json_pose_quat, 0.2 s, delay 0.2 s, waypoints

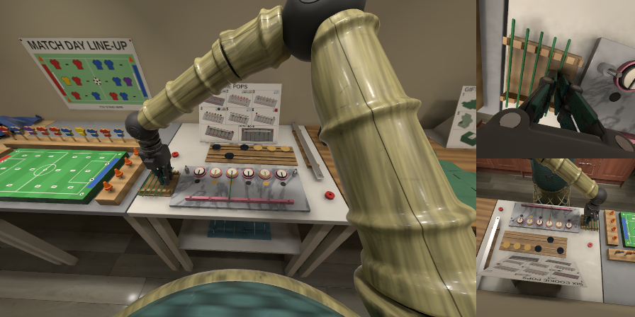R 543 303 37, 1 0 -100, -1 -100 0, 8. Camera 134 4 502, 75 3 -66, 4 -100 0
{"arm": {"position": [0.543, 0.303, 0.037], "rotation": [0.001, 1.000, -0.004, 0.003], "gripper": 0.008}}

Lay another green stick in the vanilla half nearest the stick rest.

{"arm": {"rotation": [0.001, 1.000, 0.001, 0.001], "gripper": 0.009}}
